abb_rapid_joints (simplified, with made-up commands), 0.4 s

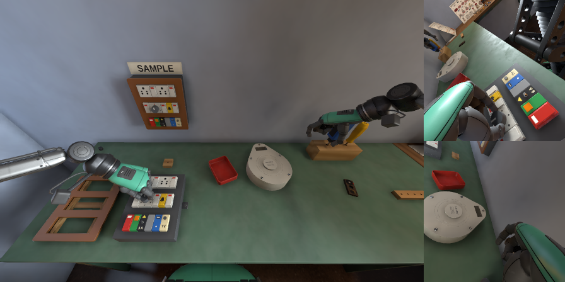R joints 118 72 -124 78 130 -57 -59, 524 -416 168, -2 -1 -100, 64 77 -3, 43, tips 15 7 119, 15 86 119, 6 44 74, -10 40 66, -22 39 59. L joints 88 81 -104 119 116 -54 -73, 342 228 76, -1 0 -100, 8 100 0, 11, tips 16 -29 124, 16 -66 125, 6 -45 63, -10 -42 56, -22 -42 51. Torso joints 261. Base. Head 0 38. Camera 132 0 539, 72 0 -69, 0 -100 0
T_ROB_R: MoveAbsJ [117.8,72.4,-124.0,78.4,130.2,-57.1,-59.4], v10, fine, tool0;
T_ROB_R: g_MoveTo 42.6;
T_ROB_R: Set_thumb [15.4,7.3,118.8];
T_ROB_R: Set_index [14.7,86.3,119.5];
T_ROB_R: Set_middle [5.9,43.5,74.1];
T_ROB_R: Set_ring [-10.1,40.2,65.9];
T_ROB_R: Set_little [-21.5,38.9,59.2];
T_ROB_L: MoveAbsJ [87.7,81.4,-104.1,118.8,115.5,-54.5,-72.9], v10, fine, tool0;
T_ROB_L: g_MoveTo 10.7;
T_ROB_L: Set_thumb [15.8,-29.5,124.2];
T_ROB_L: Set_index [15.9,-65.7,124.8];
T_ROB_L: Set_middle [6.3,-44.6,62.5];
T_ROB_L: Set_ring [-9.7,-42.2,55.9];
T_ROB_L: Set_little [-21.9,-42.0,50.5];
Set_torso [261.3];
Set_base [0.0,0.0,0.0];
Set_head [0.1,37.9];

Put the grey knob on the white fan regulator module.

T_ROB_R: g_MoveTo 42.3;
T_ROB_R: Set_index [14.7,86.1,119.3];
T_ROB_R: Set_middle [6.0,43.7,73.9];
T_ROB_R: Set_ring [-10.2,40.2,66.0];
T_ROB_R: Set_little [-21.5,39.1,59.0];
T_ROB_L: MoveAbsJ [87.0,81.1,-104.3,118.4,115.2,-53.5,-72.9], v20, fine, tool0;
T_ROB_L: g_MoveTo 9.4;
T_ROB_L: Set_thumb [15.3,-28.9,124.3];
T_ROB_L: Set_index [15.9,-65.8,124.9];
T_ROB_L: Set_ring [-9.8,-42.3,55.8];
T_ROB_L: Set_little [-21.5,-42.0,50.4];
Set_base [0.1,0.1,0.0];
